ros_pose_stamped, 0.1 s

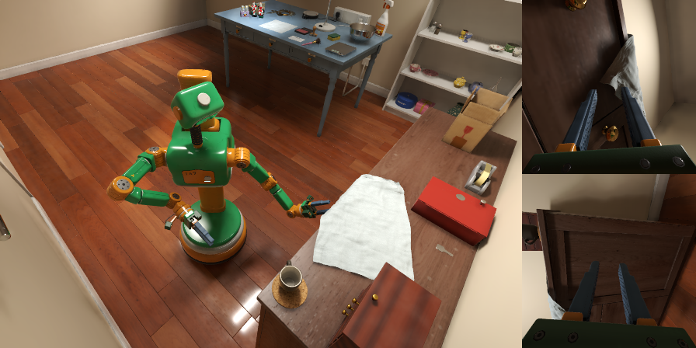R 390 66 627, 67 70 -26, -19 -18 -97, 30. L 229 573 633, 39 57 72, -40 -60 69, 37. Camera 908 200 1554, -69 6 -72, 4 100 5
right_pose: {position: {x: 0.3896, y: 0.0658, z: 0.6266}, orientation: {x: -0.735, y: 0.299, z: -0.225, w: 0.565}}
right_gripper: {position: 0.0298}
left_pose: {position: {x: 0.2292, y: 0.5731, z: 0.6335}, orientation: {x: 0.110, y: 0.358, z: 0.887, w: 0.270}}
left_gripper: {position: 0.0370}

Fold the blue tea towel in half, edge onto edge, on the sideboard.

right_pose: {position: {x: 0.3896, y: 0.0657, z: 0.6265}, orientation: {x: -0.735, y: 0.299, z: -0.225, w: 0.565}}
left_pose: {position: {x: 0.2349, y: 0.5882, z: 0.6532}, orientation: {x: 0.112, y: 0.342, z: 0.888, w: 0.285}}
